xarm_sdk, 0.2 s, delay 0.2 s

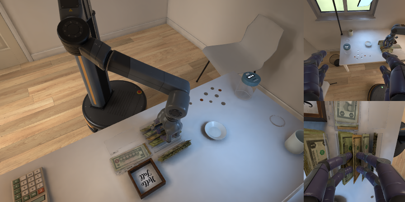R 558 -551 58, -15 14 -98, -71 68 21, 10, tips 22 -15 176, 22 14 176, -22 14 176, -22 -14 176. L 660 71 520, 48 -58 -66, -78 -63 -1, 151, tips 22 88 176, 22 -88 176, -22 -88 176, -22 88 176. Camera 618 -1036 836, -16 64 -75, 97 25 1
right.set_servo_cartesian([558.4, -550.9, 57.6, 167.9, -0.1, -133.7])
right.set_gripper_position(55)
right.move_thumb(22.1, -14.7, 175.7)
right.move_index(22.1, 14.2, 176.0)
right.move_middle(-22.1, 14.1, 175.8)
right.move_ring(-22.1, -14.1, 175.6)
left.set_servo_cartesian([659.7, 71.4, 520.4, -178.8, -48.6, -52.0])
left.set_gripper_position(850)
left.move_thumb(22.1, 87.6, 175.9)
left.move_index(22.1, -87.7, 175.8)
left.move_middle(-22.1, -87.7, 175.8)
left.move_ring(-22.1, 87.7, 175.8)

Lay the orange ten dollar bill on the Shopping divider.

right.set_servo_cartesian([555.6, -548.0, 53.3, 168.0, -0.1, -133.7])
right.move_thumb(22.1, -14.1, 176.1)
right.move_index(22.1, 14.8, 176.3)
right.move_middle(-22.1, 14.6, 176.6)
right.move_ring(-22.1, -14.3, 175.6)
left.set_servo_cartesian([659.5, 71.3, 520.5, -178.8, -48.6, -52.0])
